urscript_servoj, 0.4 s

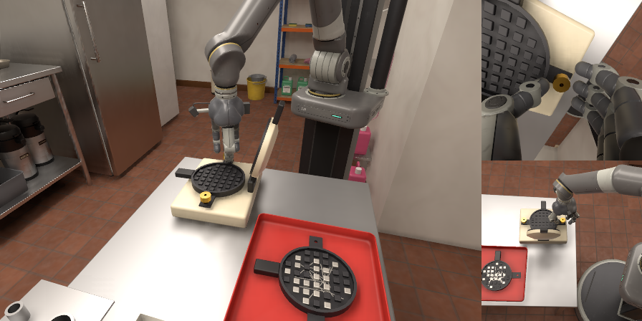R joints 3 23 -10 113 -13 54 108, 528 -106 92, -4 -4 -100, -71 -70 6, 35, tips 0 -31 176, 30 27 178, 0 27 178, -30 27 178. Torso joints 673. Base. Camera 1097 368 497, -69 -51 -51, -60 80 0
servoj([0.0508, 0.3995, -0.1721, 1.9699, -0.2195, 0.9456, 1.8804])
rq_move(197)
set_thumb([0.000, -0.031, 0.176])
set_index([0.030, 0.027, 0.178])
set_middle([0.000, 0.027, 0.178])
set_ring([-0.030, 0.027, 0.178])
set_torso([0.673])
set_base([0.000, 0.000, 0.0000])

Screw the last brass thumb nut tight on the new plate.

servoj([0.2176, 0.3699, 0.0257, 2.0072, -0.3180, 0.8805, 1.1167])
rq_move(198)
set_thumb([0.000, -0.030, 0.176])
set_base([0.000, 0.000, -0.0003])
